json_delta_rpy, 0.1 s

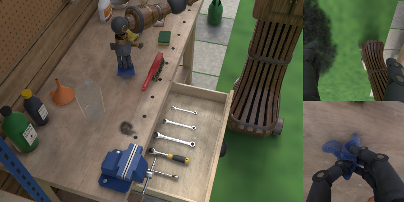R 518 -698 253, 1 0 -100, 93 36 1, 3, tips 0 -11 144, 23 1 146, 0 10 147, -23 5 146. L 435 370 454, 0 0 -100, 0 -100 0, 126, tips 0 76 145, 23 -74 147, 0 -74 147, -23 -74 147. Camera 1517 -176 1350, -58 -23 -78, -32 95 -5

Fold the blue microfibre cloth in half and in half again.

{"right": {"position": {"x": -10.3, "y": -4.3, "z": -4.4}, "grip": 0.00}}
